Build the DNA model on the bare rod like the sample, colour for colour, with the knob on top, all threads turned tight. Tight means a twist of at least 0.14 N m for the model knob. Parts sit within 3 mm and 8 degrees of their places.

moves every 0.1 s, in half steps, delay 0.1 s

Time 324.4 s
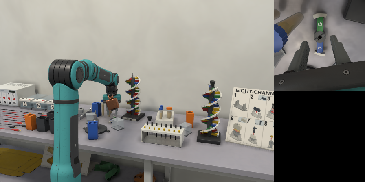C515 R459637628500600503600500500042

R501510496
R501510498
R501512498
R501512498
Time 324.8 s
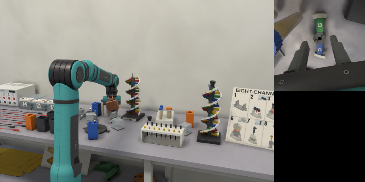C515 R459639628500600503600500500042

R501512498
R501512498
R501512498
R501512498
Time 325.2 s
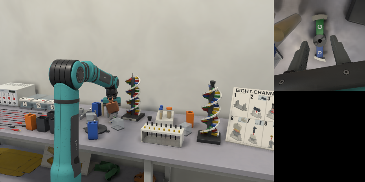C515 R459642628500600503600500500042

R501510498
R501510498
R501510498
R501512496500502500500
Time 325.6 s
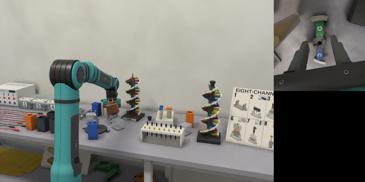C515 R459644628500600503600500500042

R499512496
hold
hold
R501498498
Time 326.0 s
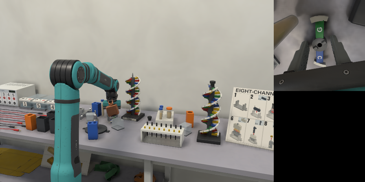C515 R459646628500600503600500499042

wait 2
R501498498500500500460
R501496498500500500460
R501496498500500500463
hold
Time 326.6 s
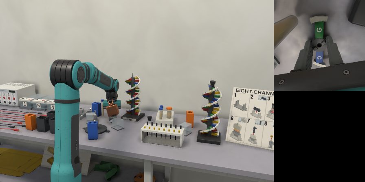C515 R459646628500600503600500499027

R501498498
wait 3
R501486498
R501474498
R501450496501498498500
R506430493501498496500
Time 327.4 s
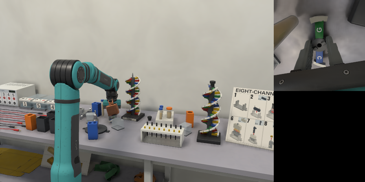C515 R459645628500600503600500499026

R511402489503494490500
R519384482502494486500
R524366482501490482500
R525356484499490479500
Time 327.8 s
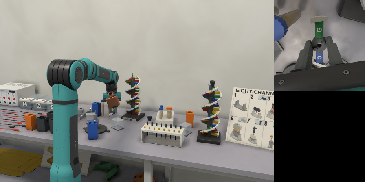C515 R460630627504600504600496502026

R519346493498490483500
R509340505499492487500
R504338518499496496500
R501338527501496504500
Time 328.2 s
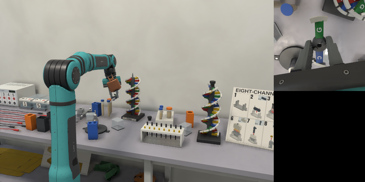C515 R464604625514599504599485508026

R511344536501498511500
R528352541503500513500
R556370544505502514500
R583392545503502513500
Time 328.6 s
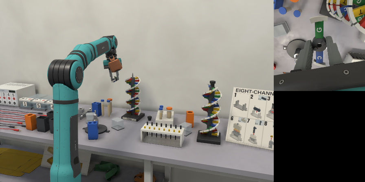C515 R466574632510599504599490509026

R606428544501502513500
R616464540497502512500
R604502530497502510500
R580524520496500505500
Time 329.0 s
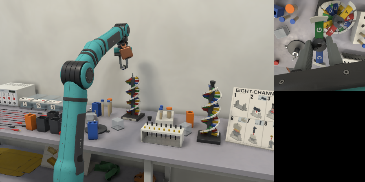C515 R484562640502600504600498508026

R547532511
R522528504500500500500
R506518500
hold
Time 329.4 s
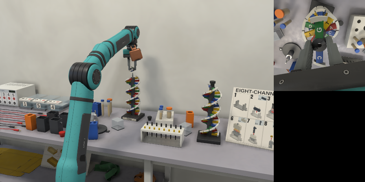C515 R492567642500600503600500508026

hold
hold
hold
hold
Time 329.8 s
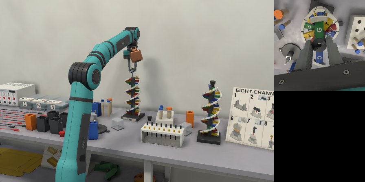C515 R492568642500600503600500507026

R501500498
R502504499
R502508499
R502508499
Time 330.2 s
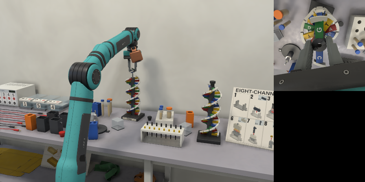C515 R493569642500600503600500507026

R501510496
R499510496
R499510496
R499508498
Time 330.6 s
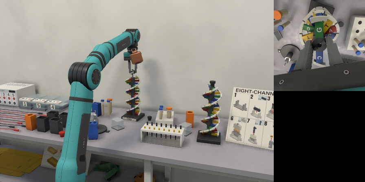C515 R493571642500600503600500507026

R501510498
R501510498
R501508498
hold
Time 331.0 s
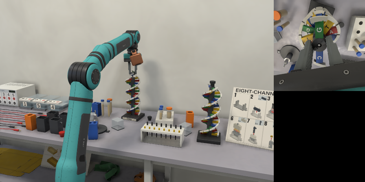C515 R493573642500600503600500507026

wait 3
R499498496
R499502496
R499506496
R499506498
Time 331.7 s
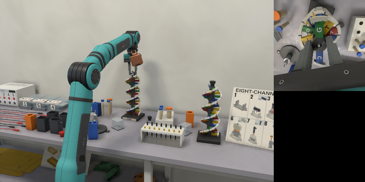C515 R493574642500600503600500507026

hold
hold
hold
R501500496
R501504496
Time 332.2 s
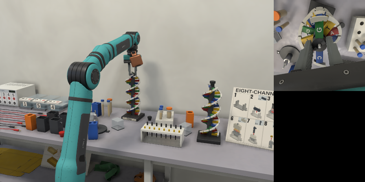C515 R492575642500600503600500507026

R501508496
R501510498
R501508498
R501506498
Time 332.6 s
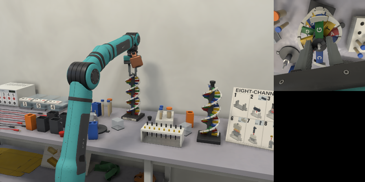C515 R493576642500600503600500507026

hold
hold
hold
R499498496500500500513
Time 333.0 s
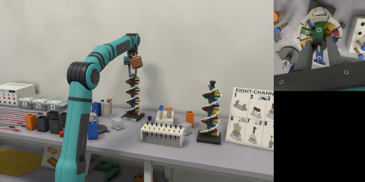C515 R493577642500600503600500507026

hold
hold
R501498498
R501496498
